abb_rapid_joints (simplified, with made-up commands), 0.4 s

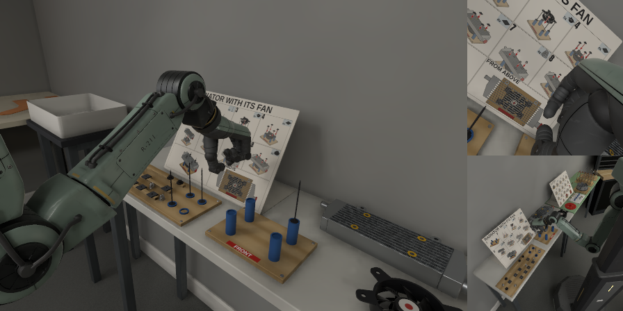R joints -59 0 122 -5 -79 5, 333 428 129, 8 9 -99, 60 79 12, 3, tips 22 40 129, 24 72 130, 8 52 90, -13 48 80. Torso joints 735. Base. Camera 384 -228 445, -5 92 -39, 100 7 4
MoveAbsJ [-59.3,0.0,122.2,-4.9,-78.6,5.4], v10, fine, tool0;
g_MoveTo 3.1;
Set_thumb [21.8,40.2,129.1];
Set_index [24.0,72.5,130.3];
Set_middle [8.2,52.2,89.8];
Set_ring [-13.2,48.4,79.6];
Set_torso [735.0];
Set_base [0.0,0.0,0.0];

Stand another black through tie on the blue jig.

MoveAbsJ [-70.3,0.2,119.4,-12.2,-77.3,15.4], v200, fine, tool0;
g_MoveTo 3.3;
Set_thumb [21.9,40.2,129.0];
Set_index [23.8,72.3,131.1];
Set_middle [8.2,53.0,89.4];
Set_ring [-13.2,48.5,79.2];
Set_base [-0.2,0.0,0.0];
